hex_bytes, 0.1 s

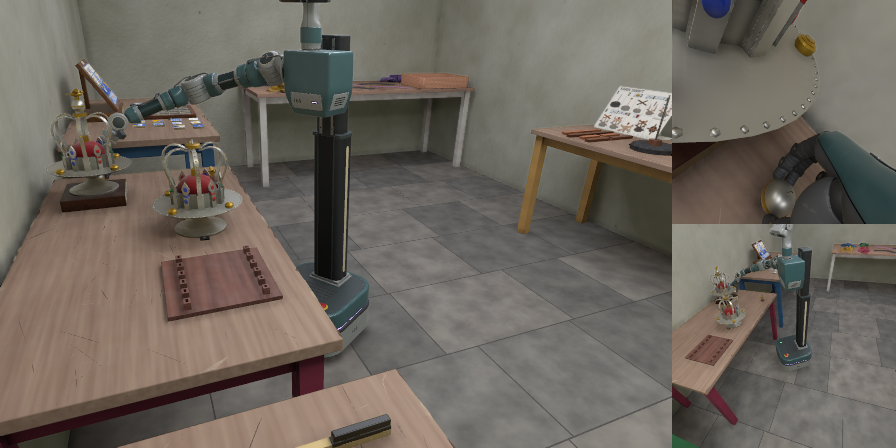R -896 548 1649, -1 100 1, -79 0 -61, 34, tips 15 20 125, 24 69 126, 6 70 125, -10 40 66, -22 39 60. Base. Camera 1308, 1 40 92, 100 -3 0

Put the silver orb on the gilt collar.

7FD7FD805800800800D1F8098697E67F67CA7EF8037D37F28018097E38057FF7F3800800800
